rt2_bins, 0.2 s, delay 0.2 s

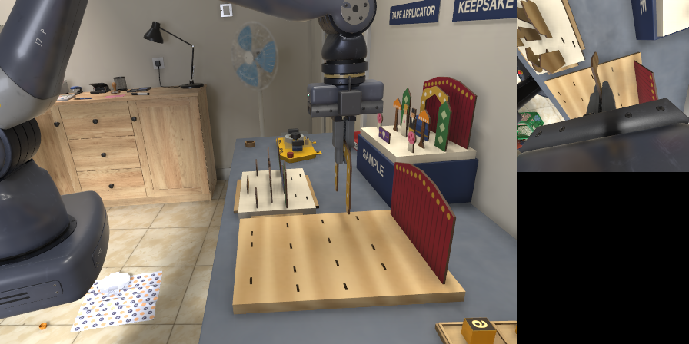R 597 -101 133, 0 -2 -100, 96 -28 0, 2. Base. Camera 312 -594 336, 25 89 -37, 95 -29 -7

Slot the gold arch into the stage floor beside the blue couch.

0 121 167 127 128 128 128 255 128 128 128
